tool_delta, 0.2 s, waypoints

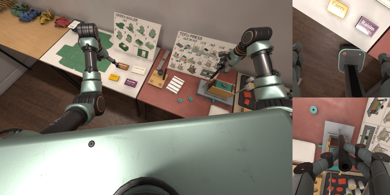R 459 557 428, 1 100 6, 14 -6 99, 6, tips 0 -11 145, 12 12 146, -12 12 146. L -252 567 451, 0 100 0, 99 0 11, 126, tips 0 75 145, 12 -74 147, -12 -74 147. Base. Camera 832, 0 92 39, 100 0 0

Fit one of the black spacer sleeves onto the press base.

R500499525500500500494t500513494i500489495m500488495 L500500500500500500500 B500500500
